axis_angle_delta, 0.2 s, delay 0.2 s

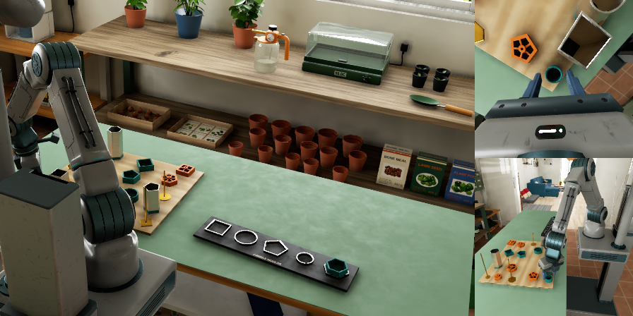R 330 426 53, 14 -15 -98, -76 -66 -1, 51. Base. Camera -868 -679 1047, 81 32 -49, 40 -91 6

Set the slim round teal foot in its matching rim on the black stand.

position: 0.1 0.0 -1.9; rotation: 0.58 -0.36 -0.73 0.2
base: 0.0 0.0 0.0
